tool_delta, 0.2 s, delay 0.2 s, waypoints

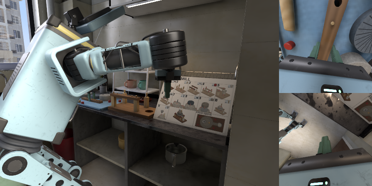R 133 162 773, 1 100 0, 99 -1 12, 0. L -421 345 1431, 0 100 0, 59 0 81, 36. Base. Camera 363, 0 19 98, 100 -1 0

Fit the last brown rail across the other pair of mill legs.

R500500499500500499501 L500500490500500499490 B500500500
